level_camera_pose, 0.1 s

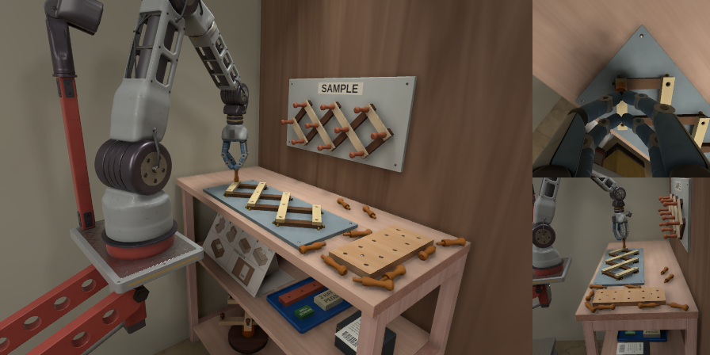R -108 265 1091, 0 100 1, 99 0 -14, 0, tips 19 -6 146, 18 9 147, -18 7 147, -18 -7 147. Base. Camera 371, 1 28 96, 100 -2 0
R473566523500600501599500486000t500500500i500500500m500500500r500500500 B500500500

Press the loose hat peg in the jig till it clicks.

R473570522500600500599500486000t500504497i500489495m500493496r500507496
